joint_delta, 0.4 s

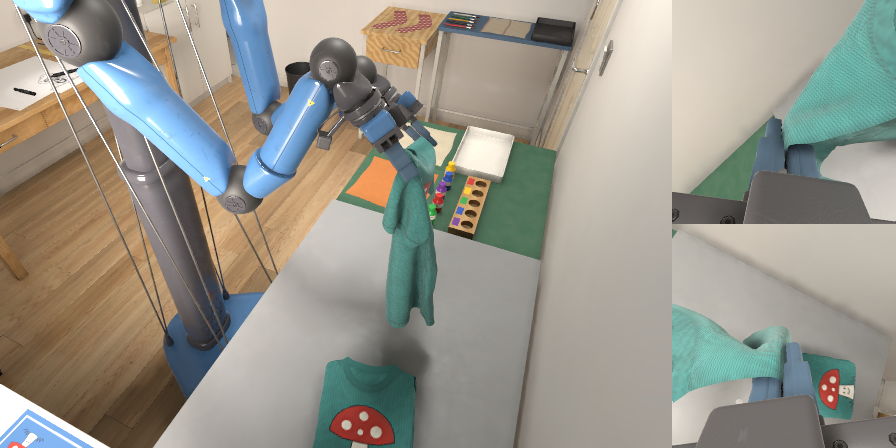R joints -20 28 124 -10 -114 -24, 580 -69 499, 62 6 -79, 49 -81 33, 6. L joints -5 2 130 -1 -77 -53, 569 176 408, 81 -5 -58, -51 -55 -66, 7. Torso joints 844. Base. Camera 712 -698 958, -29 67 -68, 92 40 1

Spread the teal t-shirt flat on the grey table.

R506463545486498334494 L494521535498407404494 B500500500
